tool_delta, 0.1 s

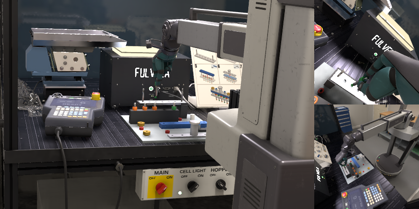R 27 365 1862, 1 100 -1, -28 1 96, 0, tips 21 37 122, 16 62 122, 7 32 70, -8 28 65, -17 31 56. Base. Camera 509, 1 23 97, 100 -6 0

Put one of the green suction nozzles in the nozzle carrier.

R501504508499500500501t500525488i504475491m500501499r500500499l500500501 B500500500
